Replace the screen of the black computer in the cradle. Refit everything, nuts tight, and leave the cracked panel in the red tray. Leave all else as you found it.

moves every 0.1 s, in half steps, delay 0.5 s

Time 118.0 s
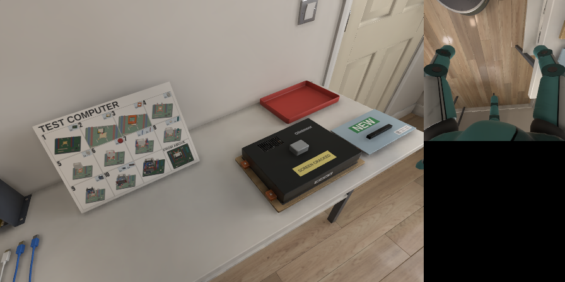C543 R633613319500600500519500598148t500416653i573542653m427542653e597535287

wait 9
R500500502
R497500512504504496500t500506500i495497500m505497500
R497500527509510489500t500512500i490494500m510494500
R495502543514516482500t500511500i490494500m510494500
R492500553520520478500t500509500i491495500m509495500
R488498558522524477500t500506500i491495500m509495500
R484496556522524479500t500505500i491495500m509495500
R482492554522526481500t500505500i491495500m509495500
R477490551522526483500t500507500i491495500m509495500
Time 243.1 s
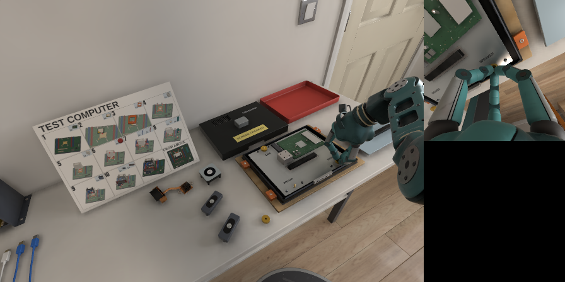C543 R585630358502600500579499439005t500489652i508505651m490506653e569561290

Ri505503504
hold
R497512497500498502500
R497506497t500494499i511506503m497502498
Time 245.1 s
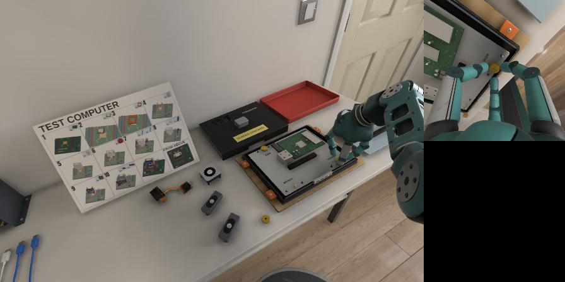C543 R585629358500600500545500411028t500478652i519511653m481511652e566562284

hold
Ri499500500
Rt500504500i495497500m503498500
hold
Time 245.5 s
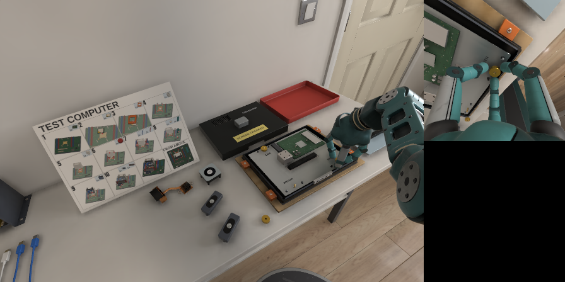C543 R585632358500600500544500410028t500478652i519511653m481511652e566562284

Rt500504501i495497500m504498501
Rt500504500m504498500
Rt500501500i500500499m504498500
Rt500502499i497498498m502499499
Rt500511495i485491492m513493493
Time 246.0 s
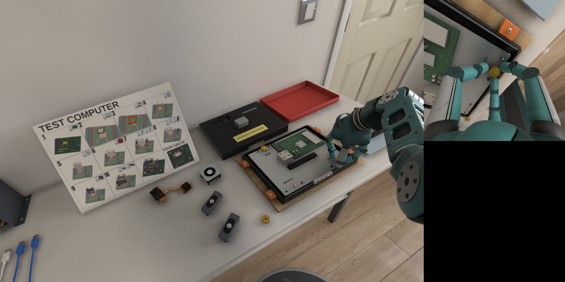C543 R585632358500600500544500410025t500479652i518510653m481511652e566562284

Rt500518491i477487486m520488487
Rm520488487
hold
hold
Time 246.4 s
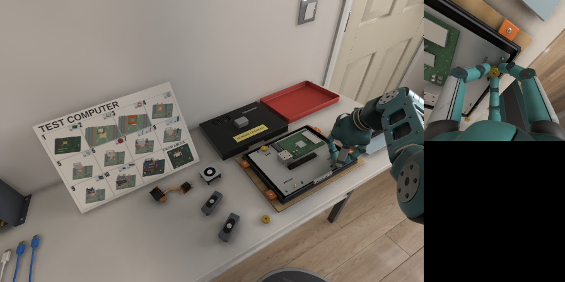C543 R585632358500600500544500410019t500482653i515509653m485509653e566562284

R498498500
R498496498
R498494498
R498494498t500517491i477487485m521488486
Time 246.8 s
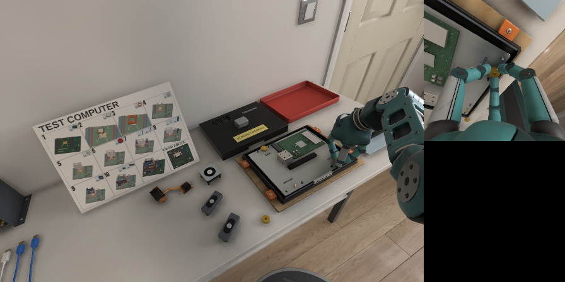C543 R585632358500600500544500410015t500484652i513508652m486508652e566562284

R498492500t500519490i475485483m524486484
R498488500t500521488i472484480m526485481
R498482500t500522487i471483479m528485480
R498480498
R500486498t500519490i475486483m525486483
